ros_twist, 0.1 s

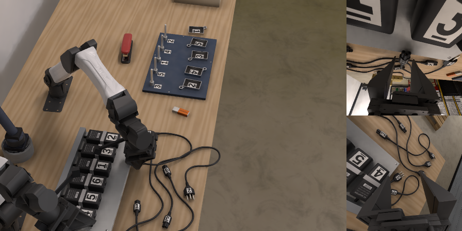R 308 -309 127, 66 5 -75, 60 -63 49, 75. L 408 -25 38, 39 7 -92, -1 100 8, 42. Camera 614 -1169 1444, -6 70 -72, 99 10 2

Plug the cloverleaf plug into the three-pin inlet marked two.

right_twist: {linear: {x: 0.000, y: 0.000, z: 0.000}, angular: {x: 0.00, y: 0.00, z: 0.00}}
right_gripper: {position: 0.075}
left_twist: {linear: {x: 0.000, y: 0.000, z: 0.000}, angular: {x: 0.00, y: 0.00, z: 0.00}}
left_gripper: {position: 0.037}
